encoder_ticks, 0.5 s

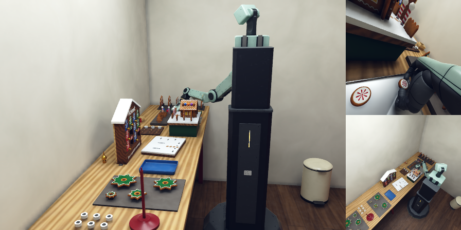R joints -45 44 48 37 -90 -88, 445 536 856, 0 1 -100, -69 72 0, 15, tips 23 32 129, 23 81 131, 8 53 80, -13 51 71. Torso joints 664. Base. Camera -1964 172 1611, 95 16 -28, 16 -99 -2
1540,2549,2590,2471,1020,1042,15,23,32,129,23,81,131,8,53,80,-13,51,71,664,0,0,2048

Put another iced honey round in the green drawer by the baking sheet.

1554,2527,2690,2471,987,1133,12,23,35,128,23,78,130,8,53,80,-13,51,71,664,0,0,2048
